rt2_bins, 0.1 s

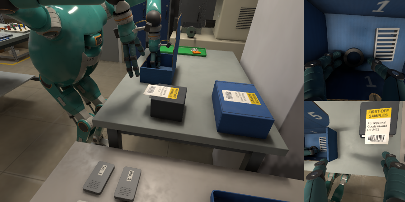R 552 -286 1000, 22 21 -95, 20 -97 -17, 126, tips 0 -75 146, 12 74 147, -12 74 147. L 524 -13 874, 7 1 -100, 15 -99 0, 62, tips 0 40 146, 12 -40 147, -12 -39 147. Base. Camera 822 -882 1246, -28 79 -54, 93 35 3

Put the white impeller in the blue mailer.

0 128 128 128 128 128 128 0 128 128 128 128 128 128 128 128 128 126 128 144 128 128 128 126 128 128 128 128 128 128 128 128 128 128 128 128
